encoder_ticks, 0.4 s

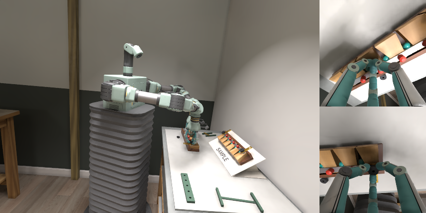R joints 87 -10 -105 68 -113 89 -23, 480 137 70, 0 0 -100, -26 -97 0, 18, tips 0 -16 146, 17 7 146, -15 9 146. L joints 83 58 -100 111 -127 90 -49, 443 313 61, 1 0 -100, 24 -97 1, 0, tips 0 6 146, 4 -3 146, -6 -2 146. Torso joints 437. Base. Camera 613 -1028 547, -31 93 -21, 94 34 9
3042,1929,848,2820,763,3065,1783,18,0,-16,146,17,7,146,-15,9,146,2993,2711,905,3308,608,3073,1496,0,0,6,146,4,-3,146,-6,-2,146,437,0,0,2048

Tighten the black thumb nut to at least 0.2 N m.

3011,1940,915,2826,675,3134,2485,3,0,1,137,-7,0,132,7,-6,131,2988,2711,903,3305,609,3070,1494,43,0,-21,126,-30,17,113,28,16,114,432,0,0,2048
